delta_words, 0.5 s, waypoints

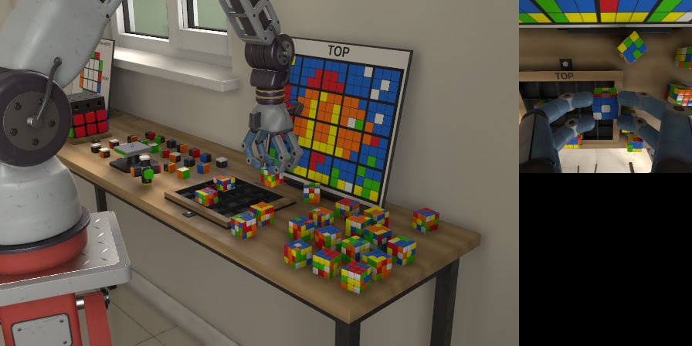R 16 426 1187, 0 100 0, 67 0 -74, 29, tips 18 -22 130, 18 23 131, -18 22 130, -18 -22 131. Base. Camera 1286, -1 34 94, 100 2 0

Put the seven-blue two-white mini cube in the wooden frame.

R down 8 away 2 tipaway 1 close 15t500503498i500491496m500493497r500508496
